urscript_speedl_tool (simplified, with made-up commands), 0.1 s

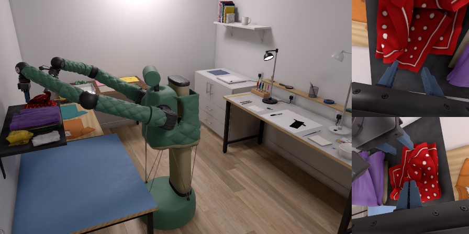R -902 599 1858, -31 79 -53, -47 36 81, 2. L -995 637 1774, -5 100 -3, 35 -1 -93, 51. Base. Camera 1065, 0 40 92, 100 0 0

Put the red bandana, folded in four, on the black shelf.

right: speedl(in_tool([0.000, 0.000, 0.000, 0.00, 0.00, 0.00]), a=5)
right: rq_move(243)
left: speedl(in_tool([0.004, 0.003, 0.001, 0.00, 0.00, 0.00]), a=5)
left: rq_move(136)
set_base([0.000, 0.000, 0.00])
